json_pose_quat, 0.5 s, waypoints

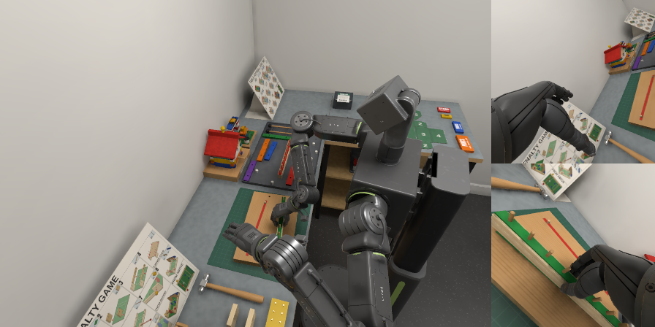R 365 72 850, 2 -1 -100, 94 34 1, 17, tips 14 23 106, 17 52 107, 4 52 107, -8 34 55, -18 33 50. L 331 402 1181, 32 -13 -94, -86 37 -34, 81, tips 13 10 103, 18 -89 104, 3 -90 105, -11 -90 102, -24 -88 86. Base. Camera 90 776 1845, 38 -65 -66, -89 -45 -7
{"right": {"position": [0.365, 0.072, 0.850], "rotation": [0.011, 0.575, 0.818, -0.001], "gripper": 0.017, "thumb": [0.014, 0.023, 0.106], "index": [0.017, 0.052, 0.107], "middle": [0.004, 0.052, 0.107], "ring": [-0.008, 0.034, 0.055], "little": [-0.018, 0.033, 0.050]}, "left": {"position": [0.331, 0.402, 1.181], "rotation": [0.097, -0.544, 0.821, -0.145], "gripper": 0.081, "thumb": [0.013, 0.010, 0.103], "index": [0.018, -0.089, 0.104], "middle": [0.003, -0.090, 0.105], "ring": [-0.011, -0.090, 0.102], "little": [-0.024, -0.088, 0.086]}, "base": [0.000, 0.000, 0.000]}

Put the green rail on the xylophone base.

{"right": {"position": [0.365, 0.071, 0.837], "rotation": [0.017, 0.573, 0.819, -0.001], "gripper": 0.002, "thumb": [0.014, 0.040, 0.100], "index": [0.017, 0.043, 0.104], "middle": [0.004, 0.042, 0.104], "ring": [-0.009, 0.034, 0.055]}}
